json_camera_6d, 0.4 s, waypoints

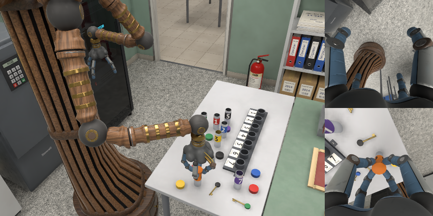R 166 289 1296, 7 79 61, -95 -13 28, 36, tips 0 -27 177, 28 0 177, 0 29 177, -28 0 177. L -444 -284 2037, 7 79 61, 36 -59 72, 195, tips 0 110 179, 110 0 179, 0 -110 179, -110 0 179. Base. Camera 1937, -6 -79 -61
{"right": {"position": [0.166, 0.289, 1.296], "rotation": [-0.303, 0.605, -0.736, -0.950, -0.132, 0.283], "gripper": 0.036, "thumb": [0.000, -0.027, 0.177], "index": [0.028, 0.000, 0.177], "middle": [0.000, 0.029, 0.177], "ring": [-0.028, 0.000, 0.177]}, "left": {"position": [-0.444, -0.284, 2.037], "rotation": [-0.929, -0.175, 0.327, 0.365, -0.587, 0.723], "gripper": 0.195, "thumb": [0.000, 0.110, 0.179], "index": [0.110, 0.000, 0.179], "middle": [0.000, -0.110, 0.179], "ring": [-0.110, 0.000, 0.179]}, "base": [0.000, 0.000, 0.000]}

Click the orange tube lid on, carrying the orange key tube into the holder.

{"right": {"position": [0.167, 0.282, 1.290], "rotation": [-0.301, 0.607, -0.735, -0.951, -0.137, 0.277], "gripper": 0.021, "thumb": [0.000, -0.002, 0.163], "index": [-0.009, 0.000, 0.155], "middle": [0.000, -0.008, 0.156], "ring": [0.009, 0.000, 0.155]}, "left": {"position": [-0.441, -0.285, 2.034], "rotation": [-0.929, -0.177, 0.325, 0.365, -0.588, 0.722], "gripper": 0.195, "thumb": [0.000, 0.110, 0.179], "index": [0.110, 0.000, 0.179], "middle": [0.000, -0.110, 0.179], "ring": [-0.110, 0.000, 0.179]}, "base": [0.000, 0.000, 0.000]}
